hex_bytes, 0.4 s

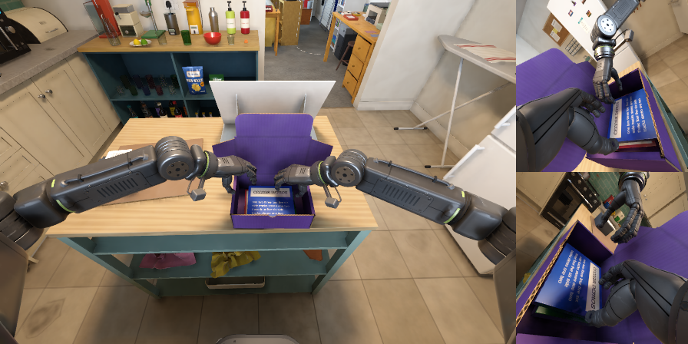R 90 486 375, -13 97 19, -93 -19 33, 48, tips 13 9 104, 17 70 106, 3 70 105, -11 70 102, -23 72 92. L -42 430 349, 21 97 10, -87 23 -44, 48, tips 13 -10 104, 18 -70 106, 4 -69 105, -11 -70 102, -22 -70 93. Base. Head 0 47. Camera 1414, 0 73 68, 100 0 0

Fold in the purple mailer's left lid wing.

89590F8A29429415626708008008008008008008008008008008008008008008006D29B67198D0A7C56468E800800800800800800800800800800800800800800800800800800800800
